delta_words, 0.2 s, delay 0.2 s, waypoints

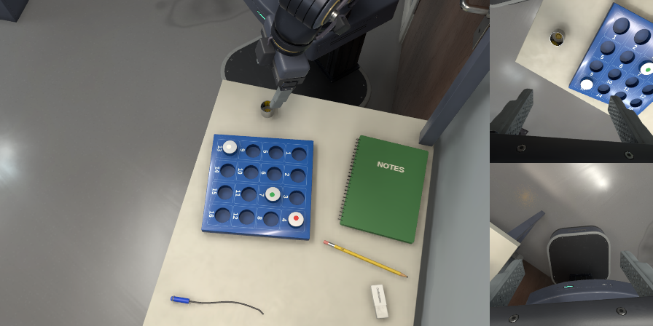R -241 675 748, 0 100 0, -51 0 86, 110. L 18 749 492, -24 97 2, 23 7 -97, 86. Camera 1758, -3 92 40, 100 4 0

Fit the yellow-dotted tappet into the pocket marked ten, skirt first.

R right 0 tipaway 0 L right 5 down 32 away 4 tipnear 1 cw 7 tipleft 6 close 5
